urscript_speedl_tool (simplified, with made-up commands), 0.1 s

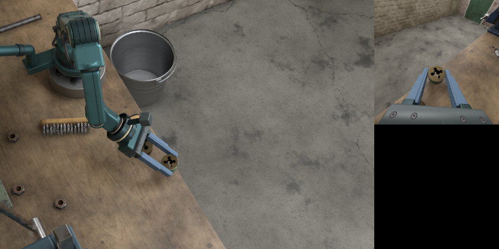R 90 1229 629, 76 62 -21, -26 0 -97, 41. Camera 1276, 9 85 51, 99 -11 0

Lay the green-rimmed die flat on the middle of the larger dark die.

speedl(in_tool([-0.050, -0.078, -0.167, 0.00, 0.00, 0.00]), a=5)
rq_move(156)
